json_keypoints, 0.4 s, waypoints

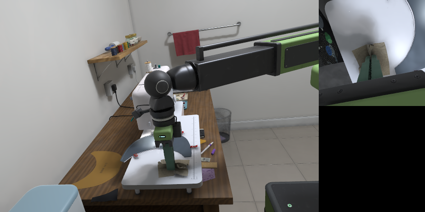R 709 347 838, 0 0 -100, 0 -100 0, 3. Camera 602 919 1253, 18 -92 -35, -98 -14 -15
{"arm": {"points": [709.1, 346.6, 958.0, 708.6, 358.0, 838.0, 708.6, 335.1, 838.1]}}

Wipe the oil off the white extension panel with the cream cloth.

{"arm": {"points": [725.1, 394.0, 957.0, 725.0, 406.2, 837.0, 724.9, 380.6, 837.1]}}
